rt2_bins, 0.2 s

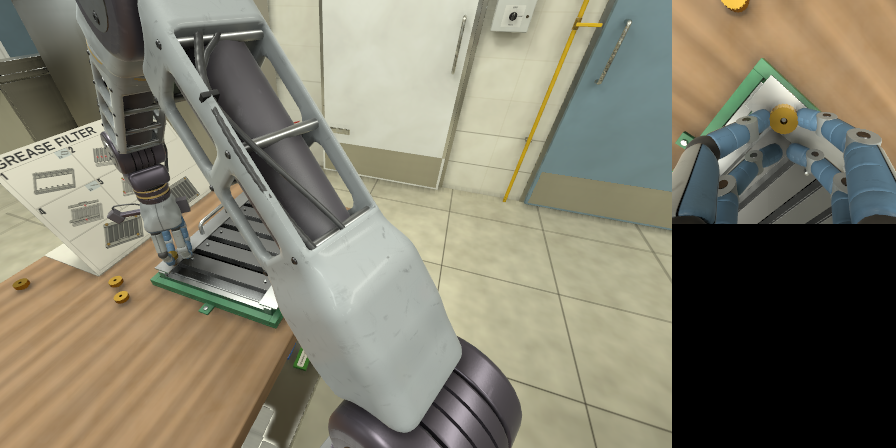R 880 -6 57, 0 1 -100, 91 -42 -1, 21, tips 18 -18 147, 18 19 146, -18 10 144, -18 -10 144. Base. Camera 277 126 535, 53 -58 -62, -74 -67 0

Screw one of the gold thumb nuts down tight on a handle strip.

0 124 132 128 127 128 37 243 128 128 128 128 128 128 128 128 128 128 128 128 128 128 128
